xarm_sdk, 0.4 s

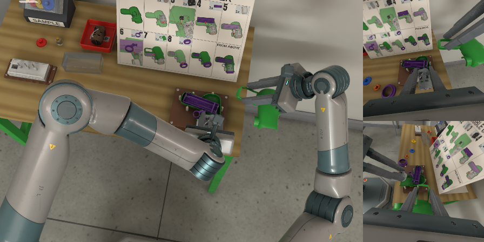R 704 -247 157, 12 63 -76, 98 -19 0, 41. L 619 -148 122, 71 0 -71, 1 -100 0, 37. Base. Camera 210 -124 1150, 35 6 -94, 18 -98 1
right.set_servo_cartesian([704.2, -246.8, 157.3, -179.9, -40.1, 78.8])
right.set_gripper_position(273)
left.set_servo_cartesian([618.7, -148.4, 122.1, 179.9, -45.0, 0.6])
left.set_gripper_position(247)
base.move(0.0, 0.0, 0.0)

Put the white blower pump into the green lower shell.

right.set_servo_cartesian([704.2, -245.6, 157.7, -179.9, -40.1, 78.8])
right.set_gripper_position(208)
left.set_servo_cartesian([616.3, -150.7, 121.8, 179.9, -44.9, 2.1])
left.set_gripper_position(181)
base.move(-0.1, 0.0, 0.0)
